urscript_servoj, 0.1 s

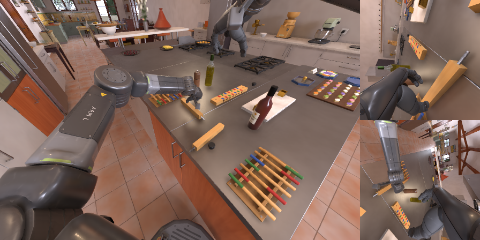R joints 127 10 -90 69 90 -68 -9, 571 40 397, 51 -26 -82, 46 89 0, 76, tips 15 1 124, 24 92 126, 6 92 125, -10 40 66, -21 39 59. L joints 104 23 -122 64 67 -36 13, 724 201 74, 36 45 -82, -79 62 0, 46, tips 15 -16 125, 24 -77 125, 6 -78 125, -10 -40 66, -21 -39 59. Torso joints 283. Base. Head 21 40. Camera 97 32 500, 68 27 -68, 36 -93 -2
servoj([2.2241, 0.1725, -1.5653, 1.2130, 1.5638, -1.1860, -0.1520]) # right
rq_move(52) # right
set_thumb([0.015, 0.001, 0.124]) # right
set_index([0.024, 0.092, 0.126]) # right
set_middle([0.006, 0.092, 0.125]) # right
set_ring([-0.010, 0.040, 0.066]) # right
set_little([-0.021, 0.039, 0.059]) # right
servoj([1.8210, 0.3962, -2.1256, 1.1142, 1.1759, -0.6286, 0.2285]) # left
rq_move(132) # left
set_thumb([0.015, -0.016, 0.125]) # left
set_index([0.024, -0.077, 0.125]) # left
set_middle([0.006, -0.078, 0.125]) # left
set_ring([-0.010, -0.040, 0.066]) # left
set_little([-0.021, -0.039, 0.059]) # left
set_torso([0.283])
set_base([0.000, 0.000, 0.0000])
set_head([0.3665, 0.6975])

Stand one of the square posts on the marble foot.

servoj([2.2236, 0.1720, -1.5653, 1.2116, 1.5639, -1.1859, -0.1529]) # right
rq_move(54) # right
set_thumb([0.015, 0.002, 0.124]) # right
set_middle([0.006, 0.093, 0.125]) # right
set_ring([-0.010, 0.040, 0.067]) # right
servoj([1.7688, 0.3882, -2.1272, 1.0934, 1.1183, -0.6008, 0.2709]) # left
rq_move(133) # left
set_middle([0.006, -0.077, 0.125]) # left
set_little([-0.022, -0.039, 0.059]) # left
set_base([0.000, 0.000, -0.0004])
